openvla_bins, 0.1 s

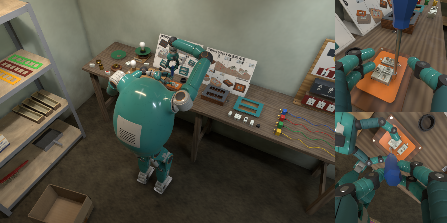R 37 -337 1852, 0 66 75, 96 -21 19, 12, tips 0 -15 144, 12 17 146, -12 12 146. L 27 -259 1956, 94 30 16, -12 73 -67, 50, tips 0 34 145, 12 -33 147, -12 -33 147. Base. Camera 2171, 0 -68 -73

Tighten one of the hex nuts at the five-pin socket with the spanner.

128 127 128 129 99 95 0 128 128 128 128 128 128 128 128 128 128 128 128 128 128 128 102 128 128 128 128 128 128 128 128 128 128 128 128
